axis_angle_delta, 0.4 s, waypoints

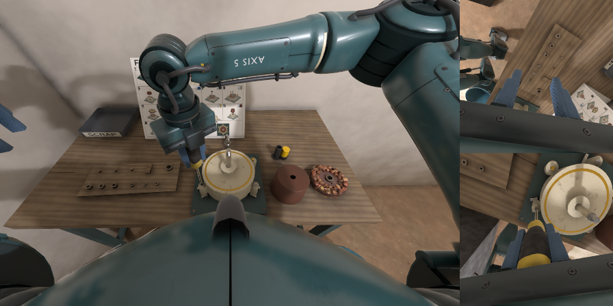R 344 85 190, 0 -1 -100, 59 -80 1, 29. L 311 389 296, 0 0 -100, 94 34 0, 44. Base. Head 0 50. Camera 106 0 492, 64 0 -77, 0 -100 0

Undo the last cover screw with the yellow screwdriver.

right position: -0.1 0.1 0.5; rotation: 0.00 0.00 -1.00 36.1; gripper: 0.0
left position: 0.0 0.0 0.0
base: 0.0 0.0 0.0
